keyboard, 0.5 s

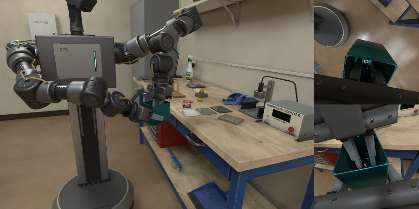R -8 289 757, 68 42 59, 66 0 -76, 70. L 4 280 766, -7 100 -6, 66 0 -76, 22. Camera 370, 0 30 95, 100 -1 0

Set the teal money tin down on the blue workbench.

R> x10 L> a3 r68 s2 k5 j5 x1
